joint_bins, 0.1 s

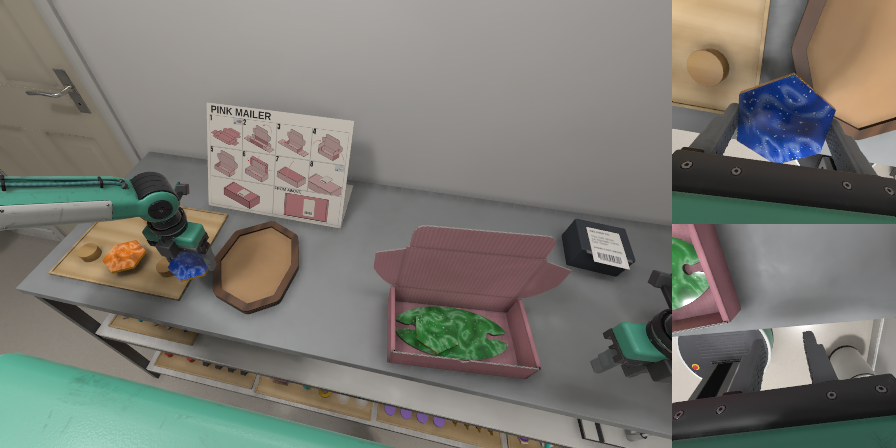R joints 42 83 -63 126 73 -76 39, 398 -410 950, 1 0 -100, 8 -100 0, 40. L joints 91 73 -119 111 78 -63 42, 472 431 906, 1 2 -100, 2 -100 -2, 89. Torso joints 734. Base. Head 12 49. Camera 131 16 1522, 64 14 -76, 21 -98 0

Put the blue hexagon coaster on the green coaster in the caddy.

128 128 128 128 128 128 128 92 125 121 131 135 124 127 143 188 128 128 128 128 128 128
